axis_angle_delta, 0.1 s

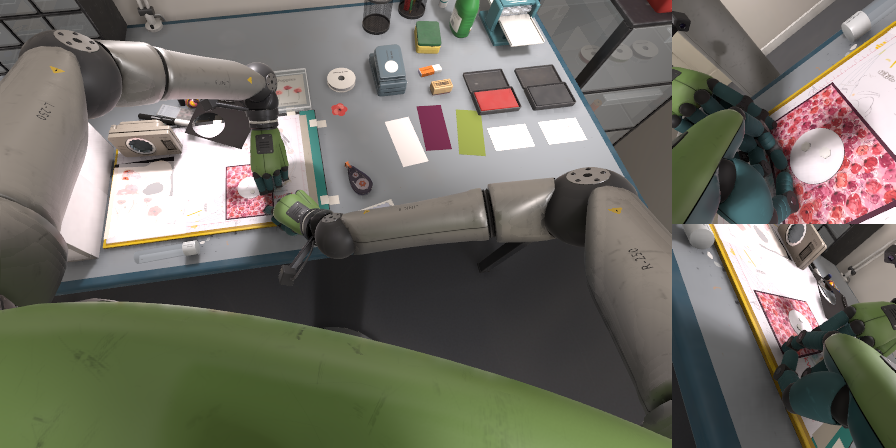R 370 175 -1, 17 10 -98, 46 87 17, 0, tips 32 78 94, 29 110 121, 6 40 64, -10 38 59, -22 37 55. L 453 261 -1, -13 1 -99, 93 36 -12, 0, tips 17 -38 107, 19 -57 108, 6 -43 74, -10 -40 66, -22 -39 59. Camera 107 13 681, 39 9 -92, 23 -97 0

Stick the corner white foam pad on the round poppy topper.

right position: 0.0 -0.2 -0.5; rotation: -0.96 0.26 -0.06 1.3; thumb: 0.0 0.0 0.0; index: 0.0 -0.8 0.2; middle: 0.0 0.0 0.0; ring: 0.0 0.0 0.0; little: 0.1 0.0 0.1
left position: 0.0 0.0 0.0; thumb: 0.0 0.0 -0.1; index: 0.0 0.0 0.0; middle: 0.0 0.0 0.0; ring: 0.0 0.0 0.0; little: 0.0 0.0 0.0
